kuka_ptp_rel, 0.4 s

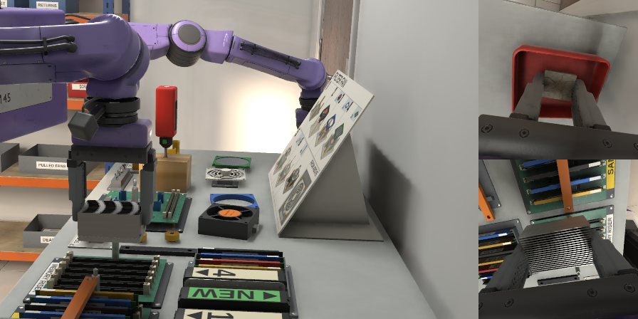R joints 102 69 83 102 58 114 71, 496 -347 136, 0 0 -100, -97 -26 0, 79. L joints 97 40 30 27 -16 -76 -77, 622 586 24, 13 7 -99, 96 26 14, 39. Torso joints 706. Base. Camera 869 -1080 415, -26 94 -24, 96 28 4

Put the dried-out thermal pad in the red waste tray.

R: GRIP(69.7)
L: PTP_REL {A1 2.52, A2 0.45, A3 -0.67, A4 1.57, A5 -0.47, A6 -1.07, A7 1.00}
L: GRIP(54.3)
